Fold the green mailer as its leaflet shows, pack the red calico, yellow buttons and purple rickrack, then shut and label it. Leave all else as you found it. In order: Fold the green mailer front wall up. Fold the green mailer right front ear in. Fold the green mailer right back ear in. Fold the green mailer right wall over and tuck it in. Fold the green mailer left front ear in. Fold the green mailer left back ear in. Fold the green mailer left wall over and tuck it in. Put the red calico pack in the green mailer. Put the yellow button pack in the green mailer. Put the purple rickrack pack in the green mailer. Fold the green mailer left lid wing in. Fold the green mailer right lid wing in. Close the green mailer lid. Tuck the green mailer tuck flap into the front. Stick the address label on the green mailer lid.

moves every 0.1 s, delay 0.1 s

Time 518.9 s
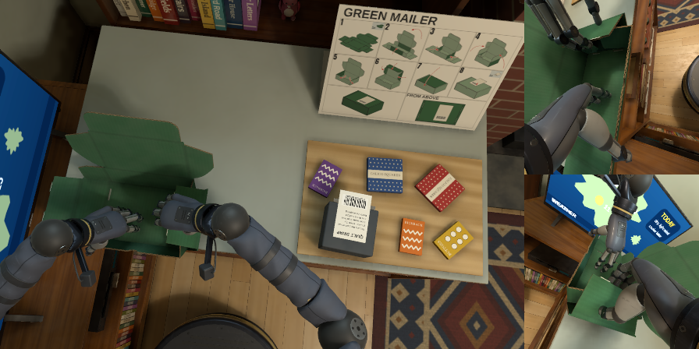C576 R447743277483599504404483523048t514512624i521575625m504575625r488575622l473573609e535718221 L405758270475596487420472447096t516518620i521396625m503380622r488393622l472397603e343719210

hold
Rt501503500i500503500m500503500r500503500l500507500
Rt501502500i500502500m500502500r500502500l500503500
hold
L499507500497500502500
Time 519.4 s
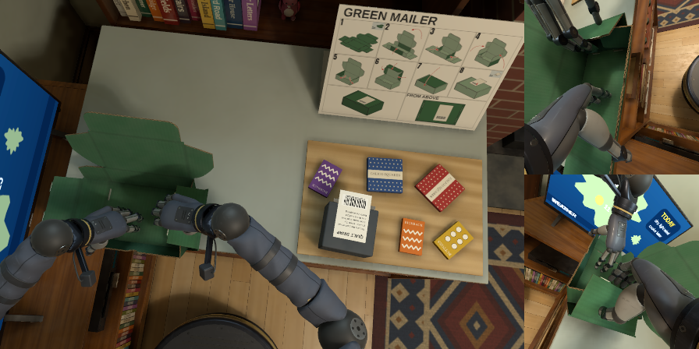C576 R447743277483599504404483523053t514512624i521579625m504580625r487580622l473582609e535718221 L405758270475596487420472447096t516518620i521396625m503380622r488393622l472397603e343719210

Rt501503500 L499508500496500502500
Rt502504500 L499509500495500502500
L499510500495500503500
Rt502505500 L499512500495500504500
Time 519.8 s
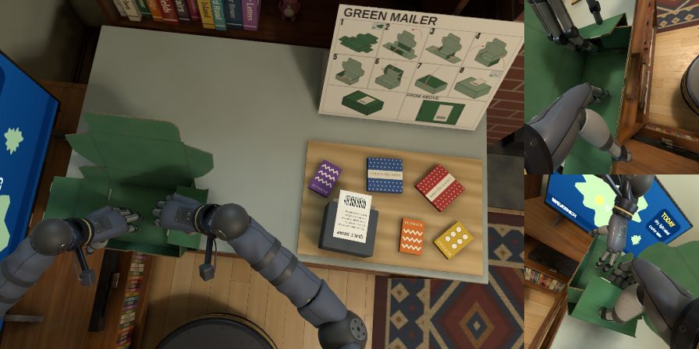C576 R447743277483599504404483523054t514511624i521580625m504581625r487581622l473583609e535718221 L405758270476596486420472447096t516518620i521396625m503380622r488393622l472397603e344719210

Rt503505500 L499513500494500504500
L499514500
L499515500494501504500
Rt504505501
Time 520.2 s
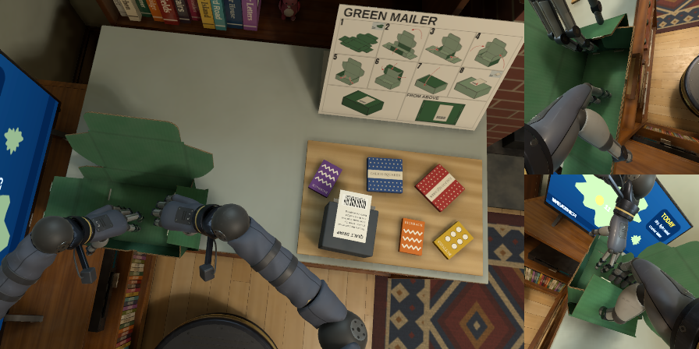C576 R447743277483598504404483522053t514512624i521580625m504581625r487581622l473583609e535718221 L406758271476596485420471447096t517518620i521396625m504382622r488393622l472397603e344719211

Rt504506501
L498514499494500505500
hold
Rt505505500
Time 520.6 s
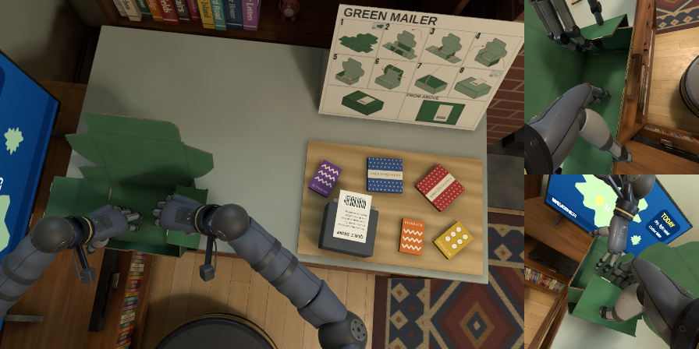C576 R447743277483598504404483522052t514513625i521580625m504581625r487581622l473583609e535718221 L406758271476596485420472447096t517518620i521396625m503382622r488393622l472397603e344719211

hold
R498501502t505496500i500508500m500508500r500508500l500508499
R498493502t505485500i500516500m500515500r500516500l499514497
R500484502499502502500t504482500m500514500r500514500
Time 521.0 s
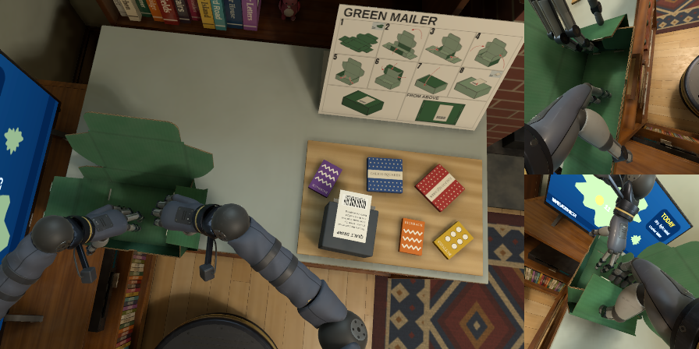C576 R447743277483599504404483522053t515514625i521581625m504582625r487582622l473585609e535718221 L406758271476596485420472447096t517518620i521396625m504382622r488393622l472397603e344719211

R504479502498506502500t502483499l500506498
R508481500497511503500t498494499
R511487499496515504500t496500499
R512493498495518504500t496503500
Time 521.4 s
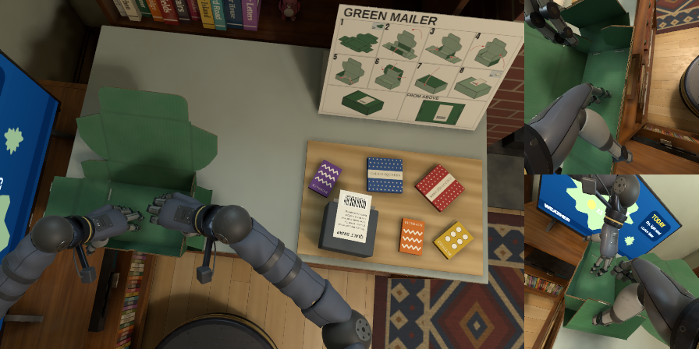C576 R448735276481598504407481531086t519495624i521596625m504595625r487596622l472597606e538716221 L406758271476596485420472447096t517518620i521396625m504382622r488393622l472397603e344719211

R513494498495519504500
R512494498495519504500
R512494498495518504500
R512496499494518504500
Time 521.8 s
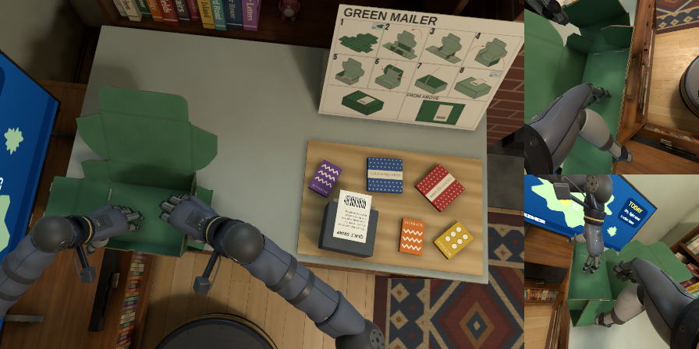C576 R453731274476597503420478556083t515498624i521596625m504596625r487596622l472597606e544718216 L406758271476596485420471447096t517518620i521396625m504382622r488393622l472397603e344719211

R511499500493517505500
R510502501492516508500
R510505502492514510500
R510508502491513510500
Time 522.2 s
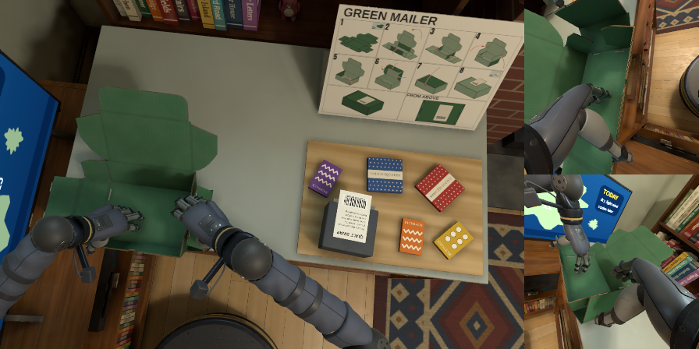C576 R458729273468595501439478576083t515498624i521596625m504596625r487596622l472597606e548722211 L406758271476596485420472447096t517518620i521396625m504382622r488393622l472397603e344719211

R509508502491513510500
R508508502491513511500
R509509503491513511500
R510509503491513510500
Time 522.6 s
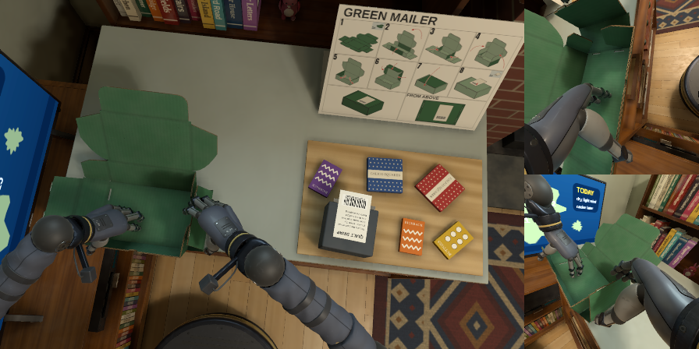C576 R461732272453588497458481589083t515498624i521596625m504596625r487596622l472597606e550727205 L406758271476596485420472447096t517518620i521396625m504382622r488393622l472397603e344719211

R509508502491513510500
R508508502491512510500
R507507502492511509500
R505506502495508506500
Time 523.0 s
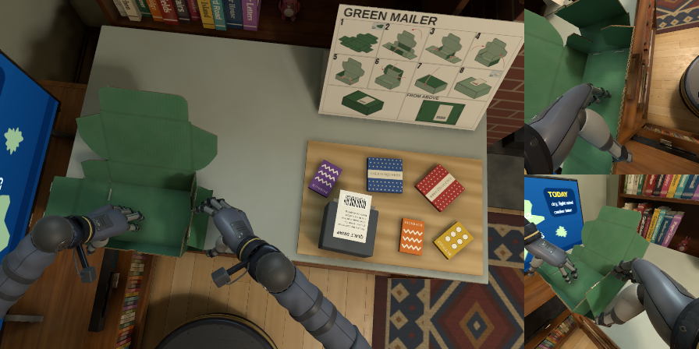C576 R465734272440580497479488597083t515498624i521596625m504596625r487596622l472597606e550732198 L406758271476596485420472447096t517518620i521396625m504382622r488393622l472397603e344719211

hold
hold
hold
Re493505498
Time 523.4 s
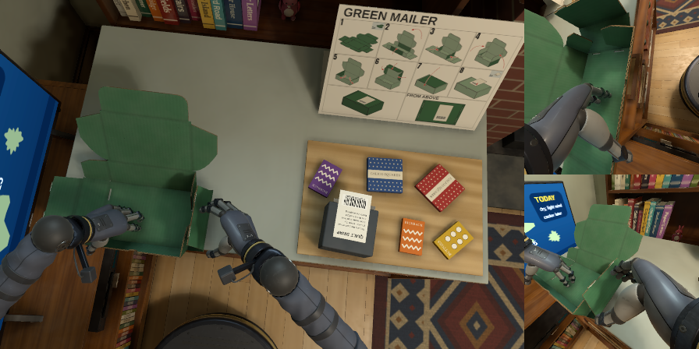C576 R466735272435576498486491599083t515498624i521596625m504596625r487596622l472597606e550734195 L406758271476596485420472447096t517518620i521396625m504382622r488393622l472397603e344719211

R499501503e480515494
Re469522491
Re464523490
Re462521490
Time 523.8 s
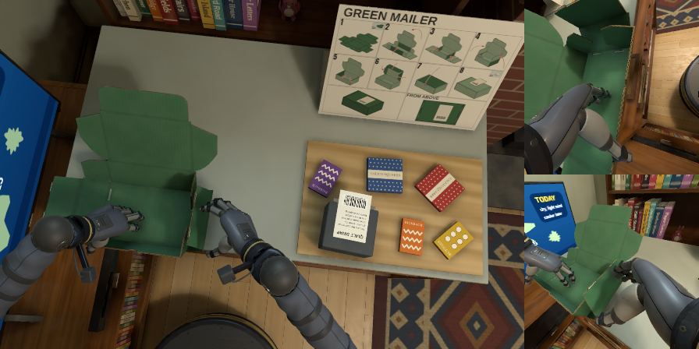C576 R466735272435576498486491599083t515498624i521596625m504596625r487596622l472597606e543739193 L406758271476596485420471447096t517518620i521396625m504382622r488393622l472397603e344719211

Re460518491
Re458515492
R500502502e459511493
R500502502499500500500e473506495
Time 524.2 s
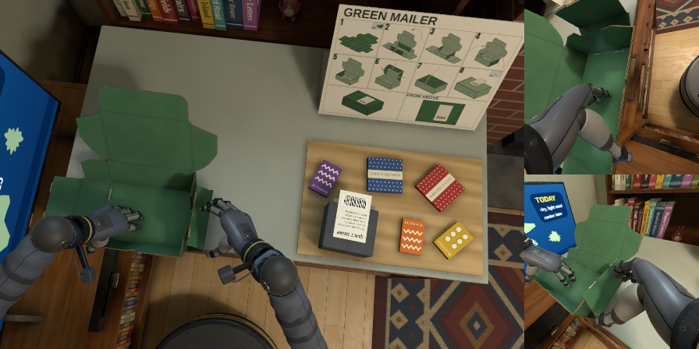C576 R466735272435576498486491599083t515498624i521596625m504596625r487596622l472597606e526747189 L406758271476596485420472447096t517518620i521396625m504382622r488393622l472397603e344719211

Re490502499
hold
R500502503
hold
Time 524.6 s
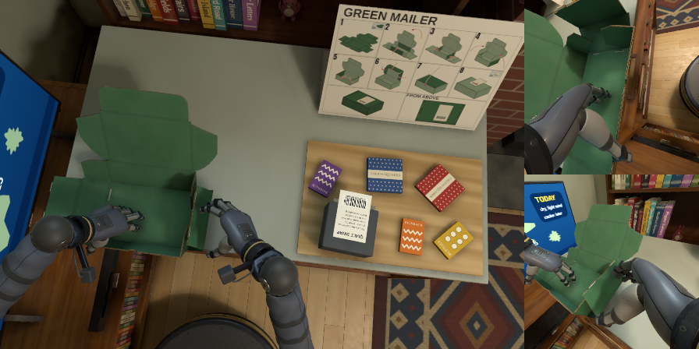C576 R466735272435576497486491599083t515498624i521596625m504596625r487596622l472597606e519749188 L406758271476596485420472447096t517518620i521396625m504382622r488393622l472397603e345719211

R500503504500501501500
R502507509498503505500e506500497
R504511515497505510500e513500496
R506514520496507514500e517500495
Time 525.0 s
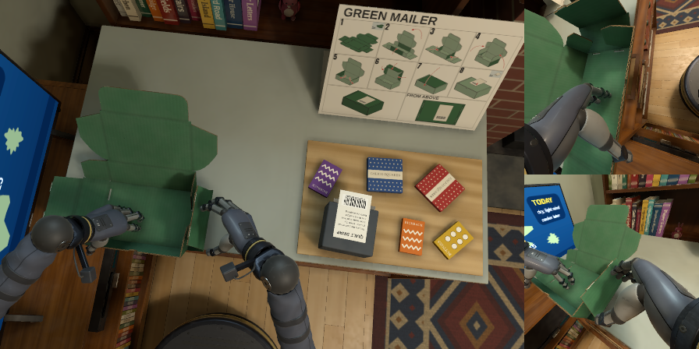C576 R466736273433574498488491599083t515498624i521596625m504596625r487596622l472597606e520749187 L406758271476596485420472447096t517518620i521396625m504382622r488393622l472397603e345719211

R507516522495508517500e517499495
R507517524495509518500e517498496
R508518524495509517500e516498497
R507518524496508517500e514497500
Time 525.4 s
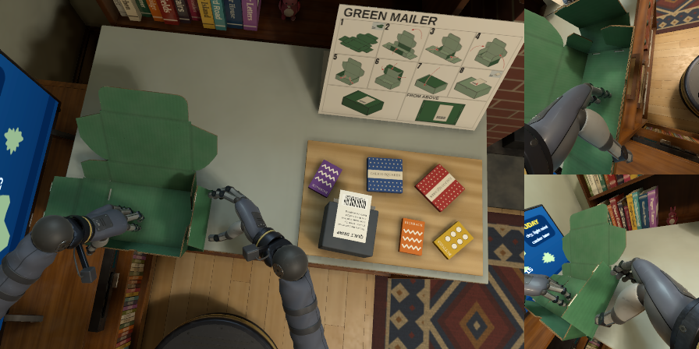C576 R468741282418557502500496600083t515498624i521596625m504596625r487596622l472597606e527748186 L406758271476596485420471447096t517518620i521396625m504382622r488393622l472397603e345719211

R506517524496507517500e506497503
R503516527495504516500e502495510
R499514529496500515500e499491519
R497513531497498514500e497488526
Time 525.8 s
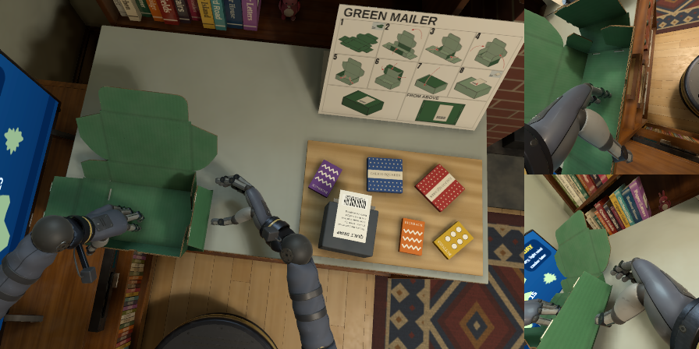C576 R470747293406532507509505599083t515498624i521596625m504596625r487596622l472597606e531747188 L406758271476596485420471447096t517518620i521396625m504382622r488393622l472397603e344719211

R495512530497496512500e491487529
R490509527497495510500e484486530
R485504522497493507500
R482499514498492503500
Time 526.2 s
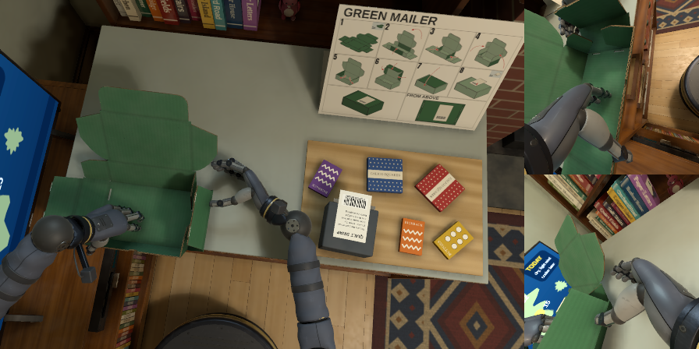C576 R467750303402517500502509600083t515498624i521596625m504596625r487596622l472597606e527741200 L406758271476596485420471447096t517518620i521396625m504382622r488393622l472397603e344719211

R483496506498492500500
R487497500497492498500
R492498498496493497500
R494500497496493497500
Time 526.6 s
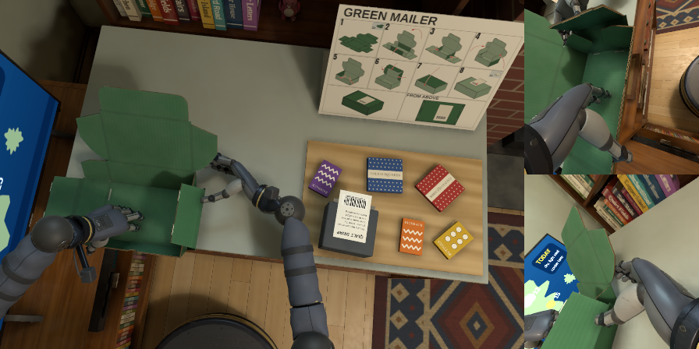C576 R460748304402515486488513598083t515497624i521596625m504596625r487596622l472597606e523735208 L406758271476596485420472447096t517518620i521396625m504382622r488393622l472397603e344719211

R494500496495493496500t499501500
R494500496495493496500
R494500496495494496500
R493501496495495495500
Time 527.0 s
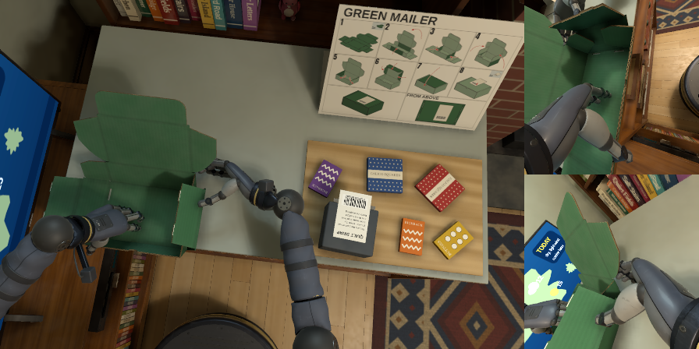C576 R458747301405519476479520596083t515498624i521597625m504596625r487596622l472597606e524732212 L406758271476596485420472447096t517518620i521396625m504382622r488393622l472397603e344719211

R493501496495496494500i500499501
R493501495496496493500
R493501495496496493500t500499500i500498501
R492500494498496493500
